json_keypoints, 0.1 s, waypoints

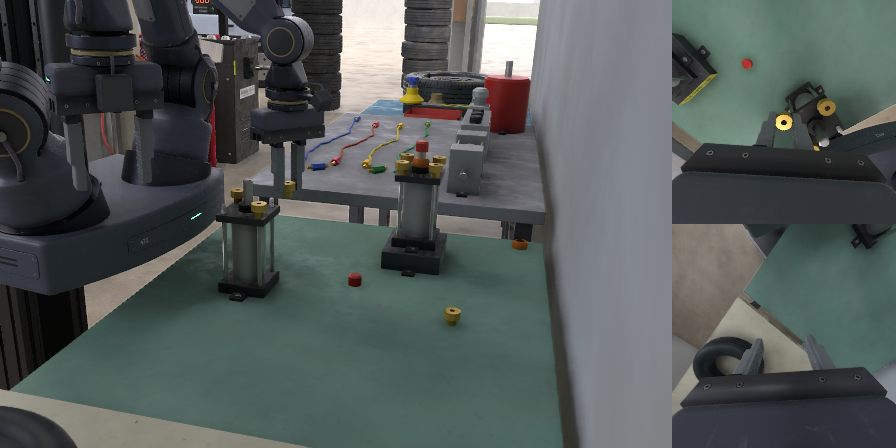R 311 -290 275, -1 0 -100, 57 82 0, 60. L 345 77 179, 0 0 -100, -54 -84 0, 21. Base. Camera 814 -864 473, -36 88 -33, 92 38 3
{"right": {"points": [311.8, -290.6, 394.9, 288.3, -323.0, 275.0, 333.9, -257.7, 274.9]}, "left": {"points": [344.6, 77.2, 299.0, 333.9, 60.0, 179.0, 356.3, 94.7, 179.1]}, "base": [0.0, 0.0, 0.000]}

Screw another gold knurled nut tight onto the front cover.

{"right": {"points": [311.4, -290.1, 395.1, 287.5, -322.2, 275.2, 334.0, -257.6, 275.1]}, "left": {"points": [319.5, 73.1, 317.3, 317.4, 63.1, 197.2, 322.6, 83.7, 197.3]}, "base": [0.1, 0.0, 0.000]}
